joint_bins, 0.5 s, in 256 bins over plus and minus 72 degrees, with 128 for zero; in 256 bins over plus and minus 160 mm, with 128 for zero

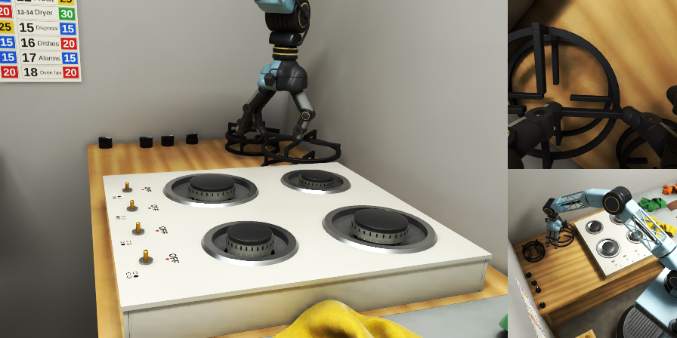R joints 1 61 21 65 -21 57 -94, 903 147 95, 0 1 -100, -42 91 1, 67, tips 0 -47 176, 30 95 176, 0 44 178, -30 102 173. Torso joints 589. Camera 110 -737 365, 60 74 -30, 78 -62 4

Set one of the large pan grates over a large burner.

142 111 130 152 129 122 121 88 128 128 128 128 128 128 128 128 128 128 123 130 128
